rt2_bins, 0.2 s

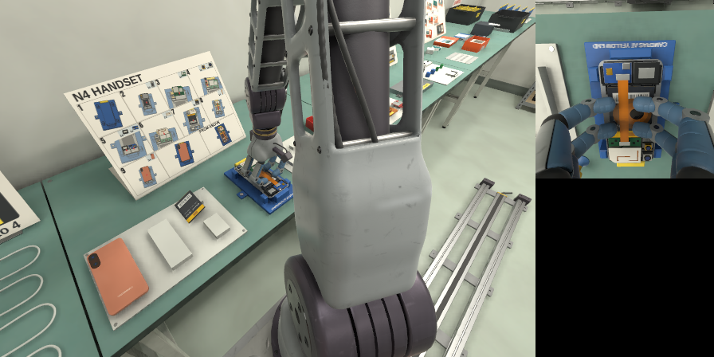R 662 -198 32, 0 -1 -100, 0 100 -1, 20, tips 18 -18 131, 18 18 130, -18 17 130, -18 -18 130. Camera 288 135 519, 53 -48 -70, -67 -74 0

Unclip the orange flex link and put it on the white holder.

0 128 128 127 128 128 128 216 128 129 128 128 127 128 128 127 128 128 129 128
